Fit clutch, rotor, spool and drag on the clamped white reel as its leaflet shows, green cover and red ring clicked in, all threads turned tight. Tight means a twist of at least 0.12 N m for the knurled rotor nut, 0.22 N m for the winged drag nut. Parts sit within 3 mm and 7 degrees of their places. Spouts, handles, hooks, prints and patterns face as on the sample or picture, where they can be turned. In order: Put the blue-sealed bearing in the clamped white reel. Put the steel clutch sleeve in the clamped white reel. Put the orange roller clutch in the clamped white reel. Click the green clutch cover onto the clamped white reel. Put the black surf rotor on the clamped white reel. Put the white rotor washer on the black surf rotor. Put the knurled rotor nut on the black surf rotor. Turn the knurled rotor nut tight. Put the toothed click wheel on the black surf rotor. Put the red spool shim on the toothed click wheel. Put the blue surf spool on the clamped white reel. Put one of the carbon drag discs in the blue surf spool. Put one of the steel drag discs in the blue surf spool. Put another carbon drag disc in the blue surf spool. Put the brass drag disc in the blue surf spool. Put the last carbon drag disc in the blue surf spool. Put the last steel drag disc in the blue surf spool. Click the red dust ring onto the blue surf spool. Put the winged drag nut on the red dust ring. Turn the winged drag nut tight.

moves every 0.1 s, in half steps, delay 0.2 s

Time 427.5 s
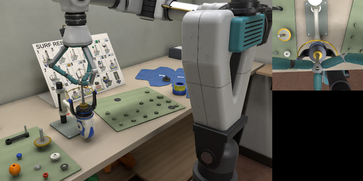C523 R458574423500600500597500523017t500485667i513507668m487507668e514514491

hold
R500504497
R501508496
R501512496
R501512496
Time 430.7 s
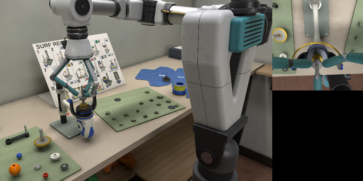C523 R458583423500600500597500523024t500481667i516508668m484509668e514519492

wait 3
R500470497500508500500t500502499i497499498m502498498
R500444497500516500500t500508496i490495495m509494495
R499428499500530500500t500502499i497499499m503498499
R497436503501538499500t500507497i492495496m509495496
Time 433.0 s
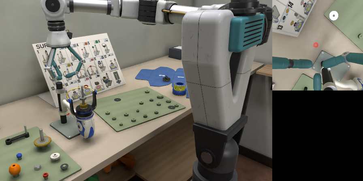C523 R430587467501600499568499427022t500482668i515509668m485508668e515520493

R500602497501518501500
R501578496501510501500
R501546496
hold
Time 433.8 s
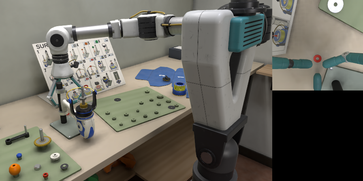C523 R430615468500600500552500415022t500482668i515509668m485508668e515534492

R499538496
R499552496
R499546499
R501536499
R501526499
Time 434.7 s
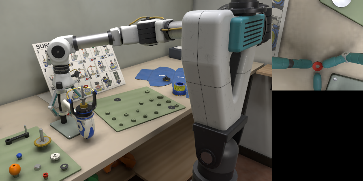C523 R429625468500600500552500415022t500482668i515509668m485508668e515539491

hold
Rt500504501i496497500m505498500
hold
Rt500504501i496498500m505498500
Rt500501500i497499499m502499499
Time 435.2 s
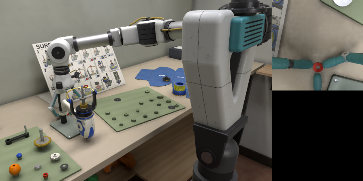C523 R429626468500600500552500415020t500484667i514508668m486508668e515540491

Rt500503498i494497497m505497497
Rt500504497i493497496m506496496
Rt500505498i492496496m508496496
Rt500506498i491496496
Rt500506497i491495495m509495495
Rt500507497i490495495m510495495
Rt500507496i489494494m511494494
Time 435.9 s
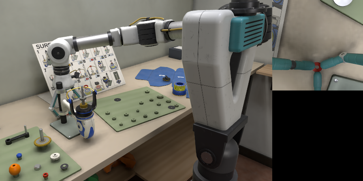C523 R429626468500600500552500415013t500488666i512506667m489506667e515540491

hold
R501500499t500509495i488494493m512493493
R501490499t500507497i489495495m510494495
R501476499t500506497i490495495m509495495
R500452497t500505498i491496496m508495496
R501428496i492496496m508496496
R500400497
R500380497500502500500m507496496
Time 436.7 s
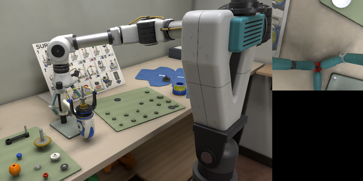C523 R429623468500600500552500415013t500488666i512506667m489506667e515538491

R501366496499506499500t500504498i493497496
R504364493500510497500
R512368480500518497500
R522378465501526499500
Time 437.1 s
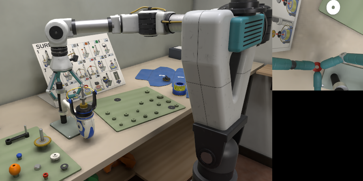C523 R429605468500600500551500414013t500488666i512506667m489506667e515529493

R538402438500532500500
R551426420500538500500
R564450402500542500500m507497497
R570460394500544500500
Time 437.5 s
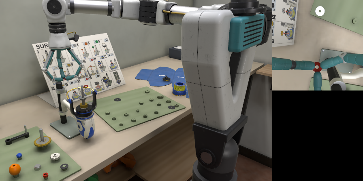C523 R432584464500600500540500408013t500488666i512506667m489506667e516518494

R573466388499544499500
R574466387499544499500
R571464387499544499500e490474487
R567464388499544499500
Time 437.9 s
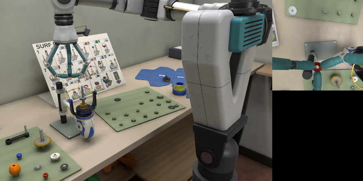C523 R443577447499600500516500401013t500488666i512506667m489506668e518515495

R555472402499544499500
R544486422499544499500
R526506450500536497500
R513522473500526497500
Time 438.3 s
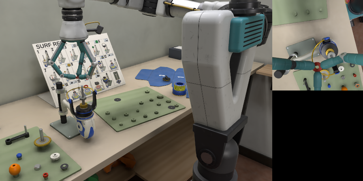C523 R455571429499600500491500400013t500488666i512506667m489506668e516510492

R504524490
hold
R500504497499502501500
hold
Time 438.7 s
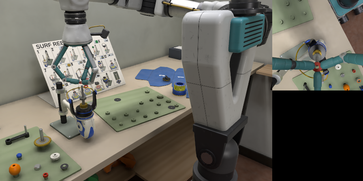C523 R458573423501600500473500404013t500488666i512506667m489506668e514510490

R500498497
hold
R500502497
R500508497
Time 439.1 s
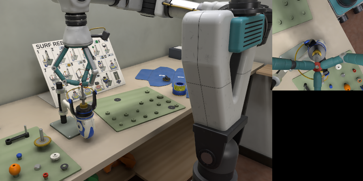C523 R458574423500600500473500404013t500488666i512506667m489506668e514511491

R500512497
R500512497
R500510497
hold
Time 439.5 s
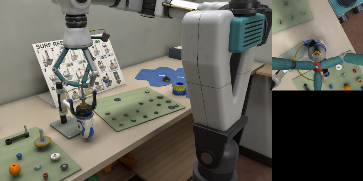C523 R458575423500600500473500404013t500488666i512506667m489506668e514512491

R500502497
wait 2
R500508497
R500518497
R500528497
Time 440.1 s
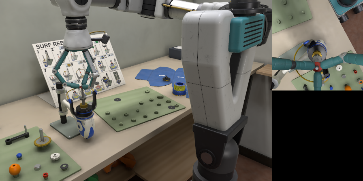C523 R458577423500600500473500404013t500488666i512506667m489506668e514512491

R500530497
R500526497
R500520497
R501512499
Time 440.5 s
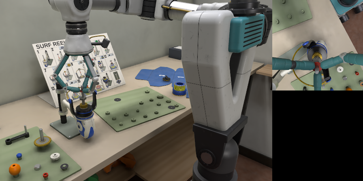C523 R458580423500600500473500404013t500488666i512506667m489506668e514514491

hold
hold
hold
Rt500502499i497498498m504498498
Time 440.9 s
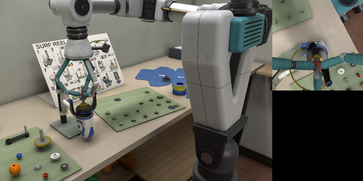C523 R458583423500600500473500404013t500488666i512506667m489506668e514516492

Rt500499500i499500500m501500500
Ri501500500m499500500
Rt500498500i502501500m498501500
R500498497t500497500i503502500m497501500
Ri503502500m497502500
Rt500498501
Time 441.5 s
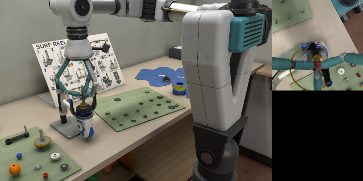C523 R458583423500600500473500404015t500487666i512506668m488507668e514516492

Rt500498501
hold
hold
R500480497
R500460497
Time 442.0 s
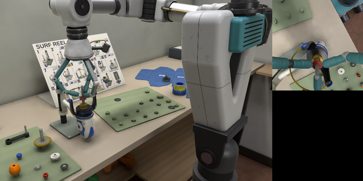C523 R458583423500600500473500404022t500483667i515508668m485509668e514516492

R500438497
R501428496
R500428497
R500438497
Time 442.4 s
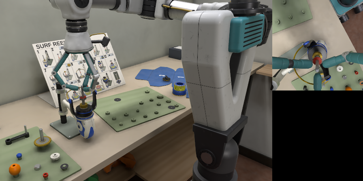C523 R458577423500600500473500404022t500483667i515508668m485509668e514513491

R500458497
hold
hold
hold
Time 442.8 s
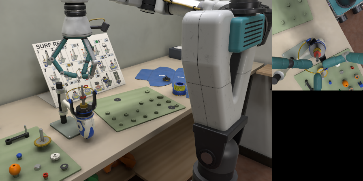C523 R458567423500600500473500404022t500483667i515508668m485509668e514507490

hold
Rt500497504i502502503m498501503
Rt500480519i516510518m484509518
Rt500452531i541524531m459524531
Rt500436525i551529526m449530526
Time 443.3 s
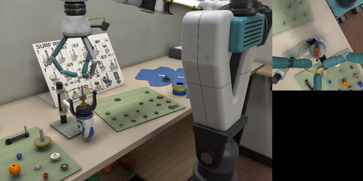C523 R458567423500600500473500404027t500480671i517510670m483510671e514507490

Rt500449510i542524511m458524511
Ri527516500m473515500
Rt500491499i513508499
hold
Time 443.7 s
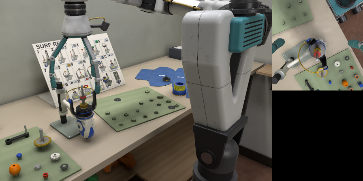C523 R458567423500600500473500404162t500409700i574543700m426543701e514507490

hold
R511494509501504499500t500506500i494496500m506497500
R525490526501508499500t500512500i490494500m511494500
R550496555500510500500t500511500i490494500m510494500
R569508578501508501500t500511500i490494500m510494500
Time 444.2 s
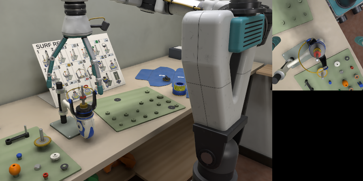C523 R458567423500600500472500404175t500406700i581547700m419547700e515507491

R582520593500506500500t500511500i490494500m510494500
R588524599500504500500t500511500i490494500m510494500
R587526599499504499500t500511500i490494500m510494500
R589524598501504499500t500511500i490494500m510494500
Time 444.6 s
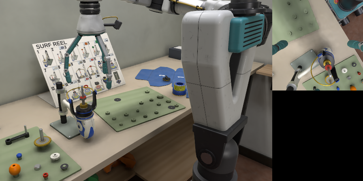C523 R468568435499600500467500405141t500423700i567538700m434538700e526508501

R589524595501504499500t500511500i490494500m510494500
R590526593501504499500t500511500i490494500m510494500
R590526593501504499500t500511500i490494500m510494500
R592526592501504499500t500511500i490494500m511494500
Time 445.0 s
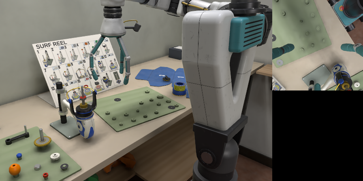C523 R483572452499600500465500406111t500438700i554531700m447530700e546513513

R593526591501504499500t500511500i490494500m511494500
R595528589501506499500t500501500i499500500m501500500
R595528589t500511498i485492498m514492498
R595528589501506499500t500503500i498499500m502499500
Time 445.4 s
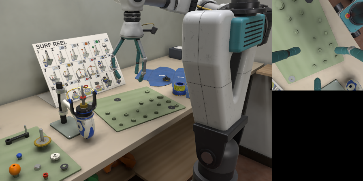C523 R499577468499600500463500407081t500452700i541523700m460523700e569517521

R596526588t500504500i498499500m502499500
R598526589500504497500
R598528589501504499500t500501500m499501500
R596528591501504499500
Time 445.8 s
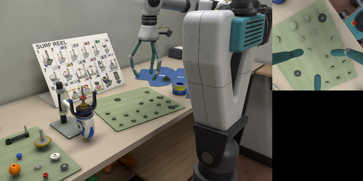C523 R515582484499600500460500408069t500458700i535520699m466520699e594522521

R595528589500504500500
R595526589
R595526589501504499500
R595526589501504499500
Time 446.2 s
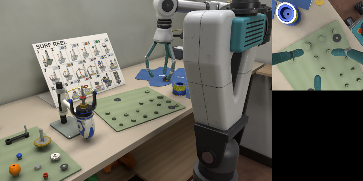C523 R531587499500600500458500409069t500459700i536521699m465520699e618524516

R591526585501506499500
R579526576501506499500
R559530555501508499500
R535530533501510499500
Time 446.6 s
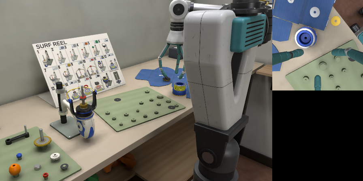C523 R547592515500600499456499410069t500459700i536521699m465520699e635524507

R515524513
R506510503
hold
hold
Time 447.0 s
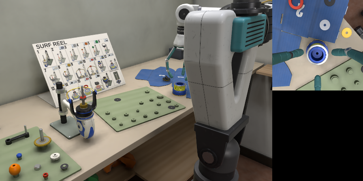C523 R555597523500600499452500412069t500459700i536521699m465520699e641524503

hold
hold
hold
R499496496
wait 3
R500518497
R500538497
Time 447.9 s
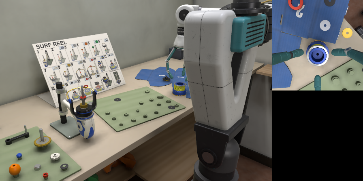C523 R555598523501600500451500413069t500459700i536521699m465520699e641524503

R500552497
R500548497
R500538497
R500526497501500501500
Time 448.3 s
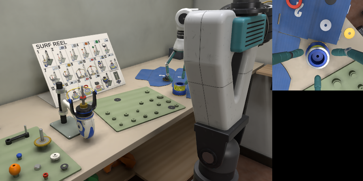C523 R555603523501600500451500413069t500459700i536521699m465520699e641525503

R500516497
hold
hold
hold
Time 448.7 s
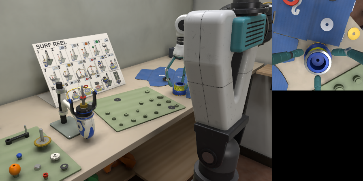C523 R555609523500600500451500413069t500459700i536521699m465520699e641525503

Rt500503500i498499500m502499500
Rt500505500i496497500m504497500
Rt500505500
Rt500505500i496498500m504498500
Rt500505500i496498500m504498500
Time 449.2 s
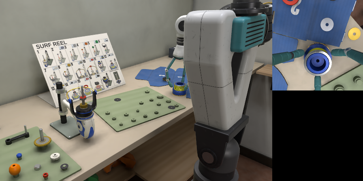C523 R555609523500600500451500413065t500461700i534520699m467519699e641525503

Rt500505500i496498500m504498500
Rt500505500i496498500m504498500
Rt500505500i496498500m504498500
Rt500504499i495497499m504497499
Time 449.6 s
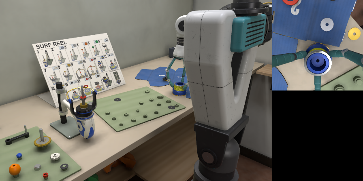C523 R555609523500600500451500413053t500468700i529517700m471517699e641525503

Rt500511497i485491496m514491496
Rt500519494i476486492m524485492
Rt500521494i473484491m527484491
Ri474484491
Rt500519495
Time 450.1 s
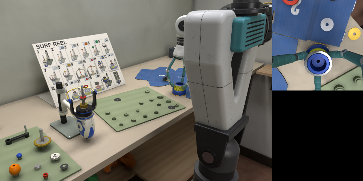C523 R555609523500600500451500413048t500471699i527516699m473516699e641525503

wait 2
R500484497
R500472497
R499454496
R493444490
